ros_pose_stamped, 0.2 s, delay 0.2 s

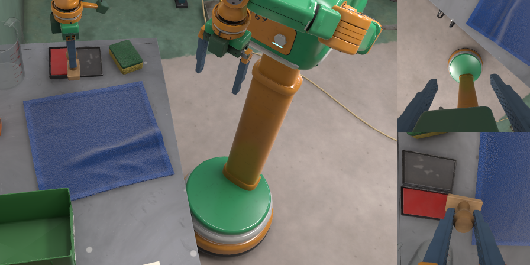R 364 -405 987, 4 -1 -100, 65 76 2, 27. L 329 -12 1169, 0 0 -100, 0 -100 0, 80. Camera 959 266 1910, -53 -25 -81, -56 82 11
right_pose: {position: {x: 0.3635, y: -0.4055, z: 0.9867}, orientation: {x: 0.345, y: 0.938, z: 0.003, w: 0.017}}
right_gripper: {position: 0.0270}
left_pose: {position: {x: 0.3291, y: -0.0115, z: 1.1688}, orientation: {x: -1.000, y: 0.000, z: 0.002, w: 0.000}}
left_gripper: {position: 0.0800}

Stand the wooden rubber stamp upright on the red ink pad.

right_pose: {position: {x: 0.3318, y: -0.4822, z: 0.9734}, orientation: {x: 0.352, y: 0.936, z: -0.001, w: 0.019}}
right_gripper: {position: 0.0195}
left_pose: {position: {x: 0.3292, y: -0.0118, z: 1.1688}, orientation: {x: -1.000, y: 0.000, z: 0.002, w: 0.001}}
